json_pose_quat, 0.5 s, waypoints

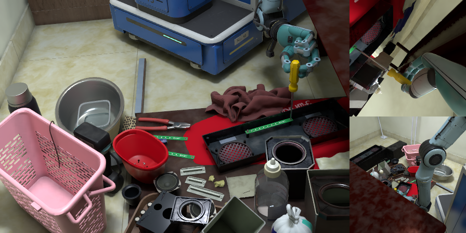R 377 598 223, 91 41 1, -41 91 -3, 17, tips 18 38 148, 27 73 149, 7 73 149, -12 52 66, -26 49 61. Camera 1322 1165 1002, -50 -58 -65, -70 71 -10
{"arm": {"position": [0.377, 0.598, 0.223], "rotation": [0.698, -0.158, 0.685, 0.137], "gripper": 0.017, "thumb": [0.018, 0.038, 0.148], "index": [0.027, 0.073, 0.149], "middle": [0.007, 0.073, 0.149], "ring": [-0.012, 0.052, 0.066], "little": [-0.026, 0.049, 0.061]}}

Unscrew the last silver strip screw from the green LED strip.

{"arm": {"position": [0.377, 0.598, 0.219], "rotation": [0.688, -0.199, 0.674, 0.180], "gripper": 0.002, "thumb": [0.024, 0.070, 0.136], "index": [0.025, 0.056, 0.143], "middle": [0.007, 0.061, 0.144], "little": [-0.025, 0.049, 0.062]}}
